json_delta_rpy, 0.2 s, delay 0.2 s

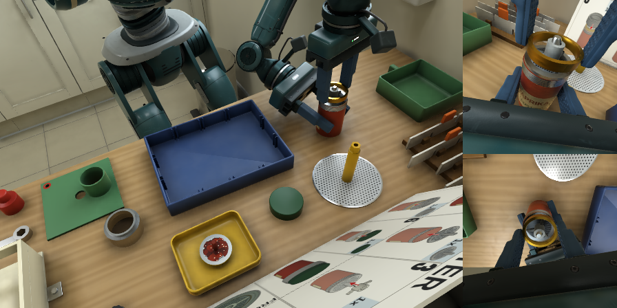R 556 47 106, 1 1 -100, -5 -100 -1, 50. L 565 51 38, 94 14 -30, 14 -99 -1, 50. Camera 833 -381 496, -55 37 -75, 64 76 -10

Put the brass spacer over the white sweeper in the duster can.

{"right": {"position": {"x": 0.3, "y": -0.2, "z": -3.4}, "grip": 0.34}, "left": {"grip": 0.35}}
